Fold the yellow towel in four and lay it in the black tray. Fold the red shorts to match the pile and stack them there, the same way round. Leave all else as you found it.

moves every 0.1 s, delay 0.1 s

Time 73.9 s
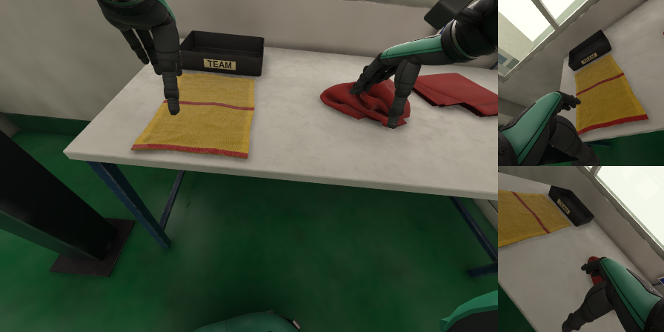C550 R566551336500600501479499598096t515488623i521606624m504606625r487607622l472604602e624511245 L472542326500600500521500402096t515512623i521394624m504394625r487393622l472396602e403516266 E487534

hold
E490497
E464490
E430481
E401473
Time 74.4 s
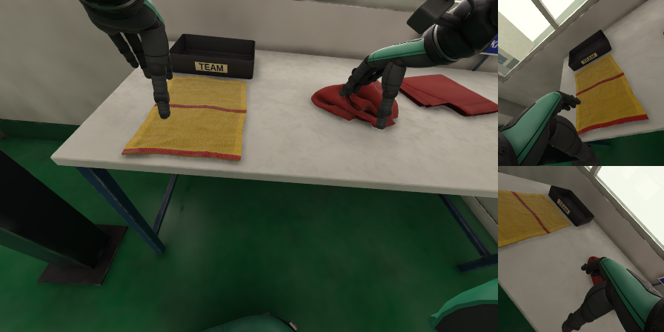C549 R559551340500600501472499596096t515488623i521606624m504606625r487607622l472604602e622511253 L466542323500600500527500404096t515512623i521394624m504394625r487393622l472396602e400517259 E483533

E388470
E395472
E423479
hold
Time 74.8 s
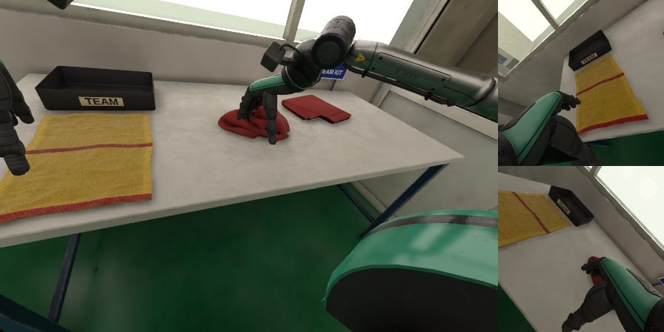C538 R508555354500600501435499576096t515488623i521606624m504606625r487607622l472604602e602515300 L430546300500600500564500423096t515512623i521394624m504394625r487393622l472396602e397520215 E458527

hold
hold
hold
hold
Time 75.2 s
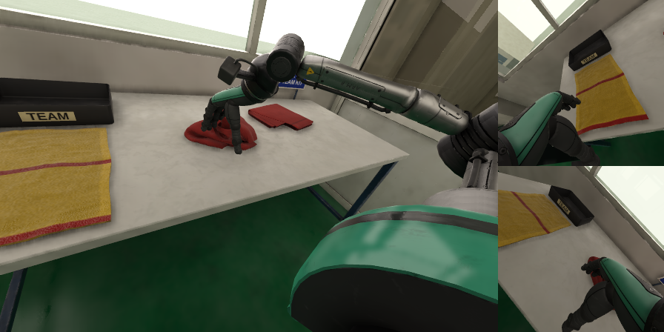C535 R495556354500600501428499569096t515488623i521606624m504606625r487607622l472604602e594516310 L423547292500600500572500430096t515512623i521394624m504394625r487393622l472396602e399521204 E452525

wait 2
B501501499
B505503496
B511505493
B517508489
R498501501 B522510485
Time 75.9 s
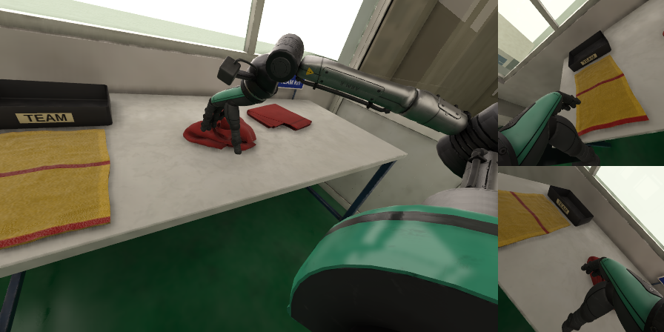C535 R495556354499600501428499569096t515488623i521606624m504606625r487607622l472604602e593516311 L423546292500600500572500430096t515512623i521394624m504394625r487393622l472396602e398521204 E452525

B526513482
B531515479
B534517477
B538517474
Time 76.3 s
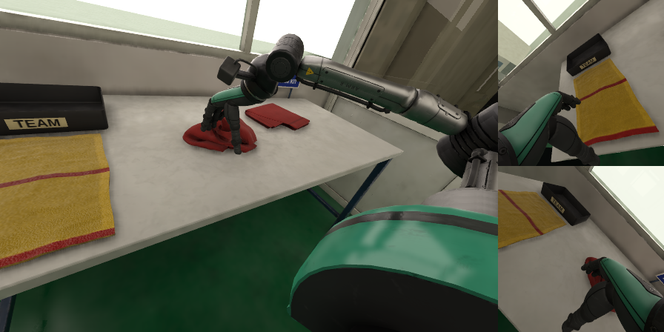C535 R495556354500600501428499569096t515488623i521606624m504606625r487607622l472604602e593516310 L423547292500600500572500430096t515512623i521394624m504394625r487393622l472396602e399521204 E452525

B540518473
B542519471
B542520471
L500499499 B542520471
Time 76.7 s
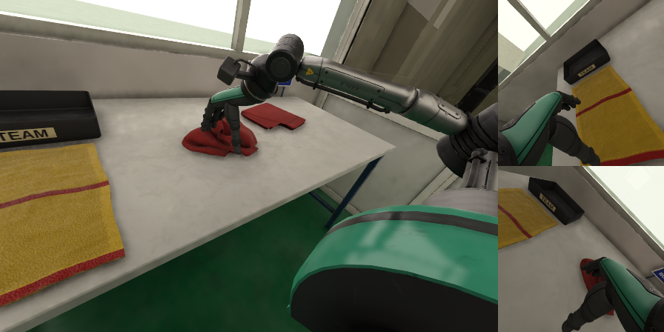C535 R495556354500600501428499569096t515488623i521606624m504606625r487607622l472604602e594516310 L423547292500600500572500430096t515512623i521394624m504394625r487393622l472396602e399521204 E452525

B541520472
B540519473
B538517474
B535516476
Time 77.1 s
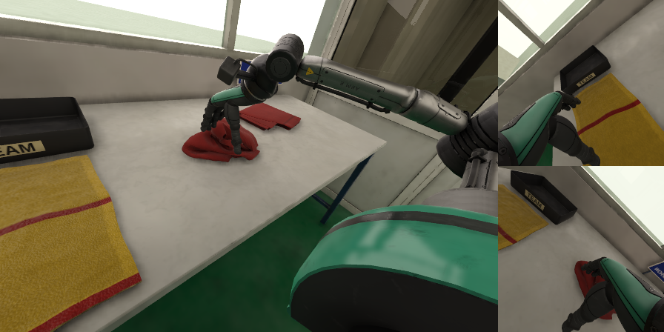C535 R495556354500600501428499569096t515488623i521606624m504606625r487607622l472604602e594516310 L423547292500600500572500430096t515512623i521394624m504394625r487393622l472396602e399521204 E452525

B531515479
B526513482
B522510485
B517508488
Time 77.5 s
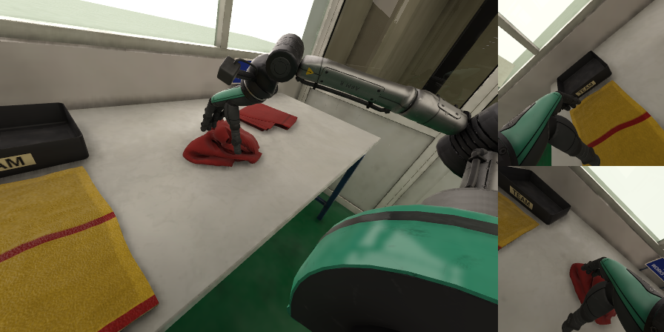C535 R495556354500600500428500569096t515488623i521606624m504606625r487607622l472604602e594516310 L423547292500600500572500430096t515512623i521394624m504394625r487393622l472396602e399521204 E452525

B511506492
B505503496
hold
hold
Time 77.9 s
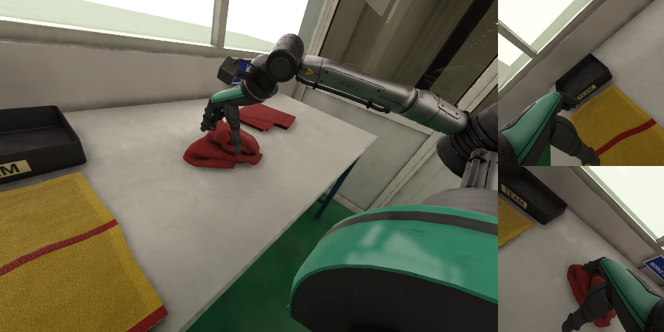C535 R495556354500600500428500569096t515488623i521606624m504606625r487607622l472604602e594516310 L423547292500600500572500430096t515512623i521394624m504394625r487393622l472396602e399521204 E452525

hold
hold
hold
hold
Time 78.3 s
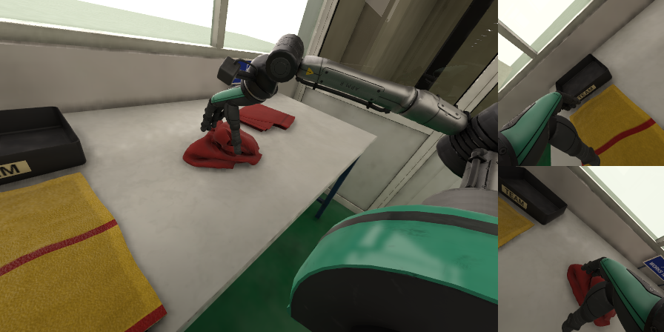C535 R495556354500600501428499569096t515488623i521606624m504606625r487607622l472604602e594516310 L423547292500600500572500430096t515512623i521394624m504394625r487393622l472396602e399521204 E452525

hold
hold
E511504
E537510
E572520
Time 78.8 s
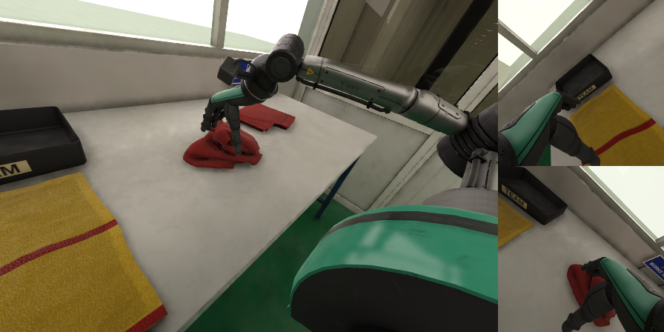C536 R496556354500600501428499570096t515488623i521606624m504606625r487607622l472604602e594516310 L423547293500600500571500430096t515512623i521394624m504394625r487393622l472396602e399521205 E452525

E605528
E627535
E633536
E623533
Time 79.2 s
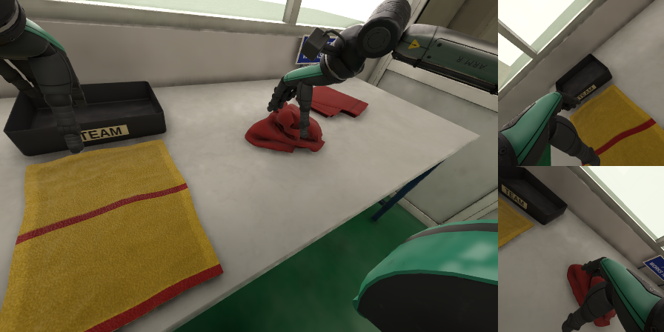C545 R539553348500600501456499590096t515488623i521606624m504606625r487607622l472604602e616513274 L450543316500600500543500410096t515512623i521394624m504394625r487393622l472396602e397518241 E472530

E596526
E559516
hold
hold
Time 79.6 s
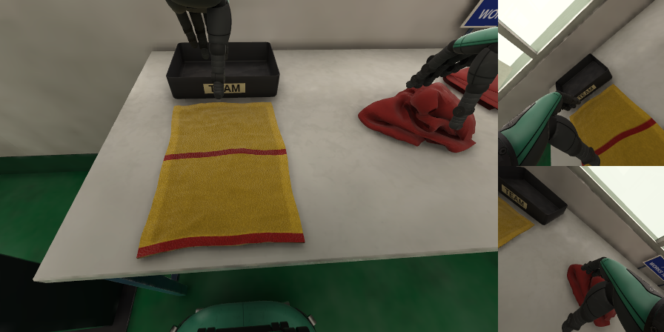C554 R586550322500600501498499600096t515488623i521606624m504606625r487607622l472604602e625510222 L491540330500600500502500400096t515512623i521394624m504394625r487393622l472396602e412515284 E498537

hold
hold
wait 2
R493500500t500503501i500497501m500497500r500497500l500498501 L497500499t500497501i500503501m500503500r500503500l500502501
R485500500t500508501i500492501m500491500r500491500l500494503 L493500498t500492501i500508501m500509500r500509500l500506503
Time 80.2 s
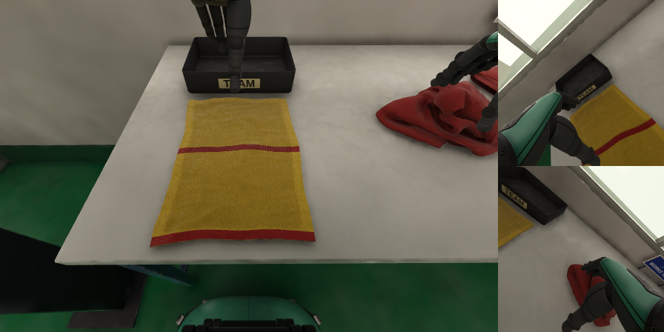C555 R589549319500600501501499600096t515488623i521606624m504606625r487607622l472604602e624509218 L495540330500600500498500400096t515512623i521394624m504394625r487393622l472396602e414515287 E500538

R475500501t500512501i500489501m500488500r500488500l500492504 L488501497t500488501i500511501m500512500r500512500l500508504
R468501501t500511500i500488500m500488500r500488500 L485501496500500499500t500489500i500512500m500512500r500512500
R462502501500500501500t500511500i500489500m500488500r500488500l501496502 L483503495t500489500i500511500m500512500r500512500l500504502
R458503501500500501500t500511500i500489500m500488500r500489500l501493503 L481505495t500489500i500511500m500512500r500511500l501507503
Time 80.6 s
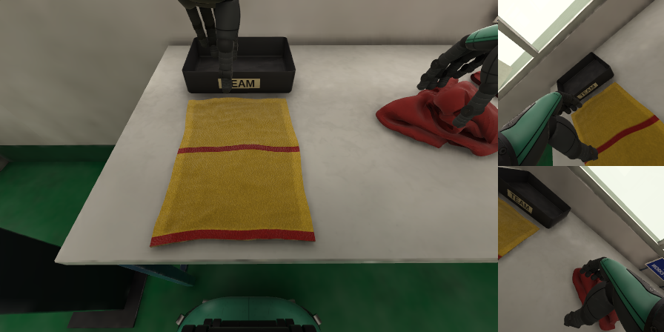C555 R580550320500600500501500600080t515499624i521594626m504595625r488595622l472597606e624510223 L491541329500600500498500400080t515501624i521406626m504405625r488405622l472403606e410516286 E500538

R457504502t500510500i500496500m500497500r500494500l501491503 L480507495t500490500i500504500m500503500r500506500l501509503
R458505502500500501500t500502500m500499500r500499500l500499500 L481509495499500499500t500498500m500501500r500501500
R460507502500500502500t500502500i500499500m500499500r500498500l500501500 L482510495t500498500i500501500m500501500r500502500l500506501
R463508501t501513499i500491499m500494499l500497500 L483511496500500499500t500487499i500509499m500506499
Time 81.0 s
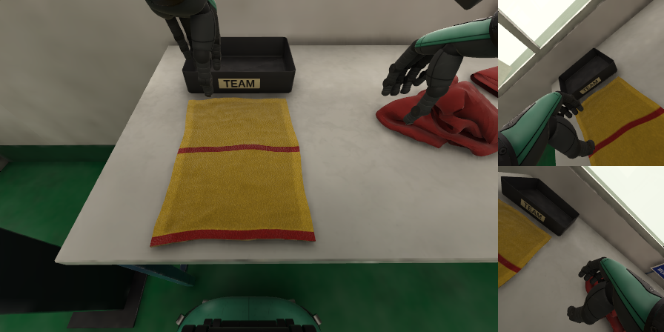C555 R563551321500600500501500600061t515510624i521586625m504587625r488585622l473589609e618495231 L483543327501600500498500400061t515490624i521414625m504413625r488414622l473412609e402519282 E500538

R465509501t500501500i500498500m500498500l500494501 L484512496t500499500i500502500m500502500
R467509501500500501500t500505500i500497500m500498500 L485514495t500495500i500503500m500502500
R469510501t499494500i500503500 L486515495500500499500t500506500i500497500m500499500
R471511501500500502500i500501500e484491521 L487516496i500499500
